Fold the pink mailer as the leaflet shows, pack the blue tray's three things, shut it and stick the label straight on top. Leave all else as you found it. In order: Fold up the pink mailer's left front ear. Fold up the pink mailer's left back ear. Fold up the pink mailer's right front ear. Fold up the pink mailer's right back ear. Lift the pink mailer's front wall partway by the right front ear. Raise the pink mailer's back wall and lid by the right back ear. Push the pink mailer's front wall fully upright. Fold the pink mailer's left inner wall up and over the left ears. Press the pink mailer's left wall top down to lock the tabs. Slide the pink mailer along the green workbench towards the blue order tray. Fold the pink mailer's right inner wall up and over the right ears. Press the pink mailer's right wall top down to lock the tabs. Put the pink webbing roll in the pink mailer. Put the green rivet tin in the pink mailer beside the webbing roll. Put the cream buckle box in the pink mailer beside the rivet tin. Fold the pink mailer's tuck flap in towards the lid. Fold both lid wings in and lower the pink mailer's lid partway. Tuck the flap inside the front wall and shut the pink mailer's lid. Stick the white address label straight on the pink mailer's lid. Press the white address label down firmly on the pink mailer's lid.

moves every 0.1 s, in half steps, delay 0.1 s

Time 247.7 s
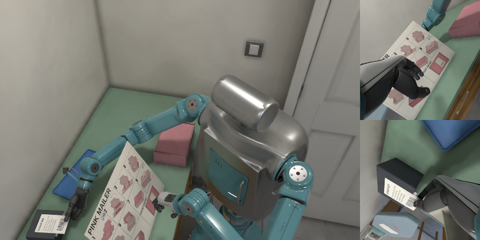C543 R395796424469500405500600500000t515541624i517551625m506544566e462769520 L493772419493600506582509444035t515478624i521428625m504428625e568754362

R500476503
R500472503m500501498
R500466500e491484511
R500458497
R500446500
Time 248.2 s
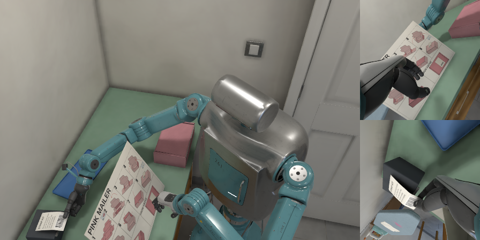C543 R395791425469500405500600500000t515541624i517551625m506545563e461767522 L493772419493600506582509444035t515478624i521428625m504428625e568754362

R500436500
R500446500
R500472500
hold
hold
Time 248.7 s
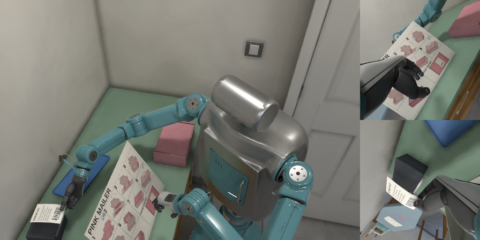C543 R395778425469500405500600500000t515541624i517551625m506545563e458762523 L493772419493600506582509444035t515478624i521428625m504428625e568754362

hold
B500500498
B500502491
B499504480
L500500500 B499505469
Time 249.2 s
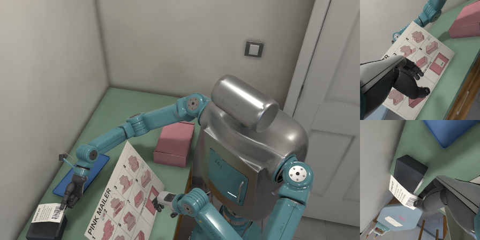C543 R395778428467500406500600500000t515541624i517551625m506545563e460762526 L492772421493600506581509443035t515478624i521428625m504428625e565754361

B499507460
B499509452
B499510444
B499511437
B499512432
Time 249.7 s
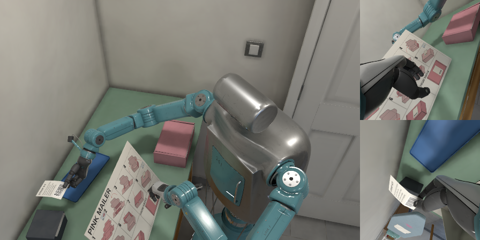C543 R392778454453500412500600500000t515541624i517551625m506545563e471762540 L487772432494600507571509431035t515478624i521428625m504428625e551754362

B499513427
B499514424
B499514423
B499514423
B498514423
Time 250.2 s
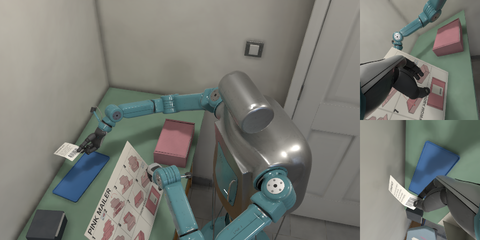C543 R397778502430500428500600500000t515541624i517551625m506545563e497762562 L482772454496600508549509413035t515478624i521428625m504428625e524754369

B498513426
B499513430
B499512435
B499510442
B499509449
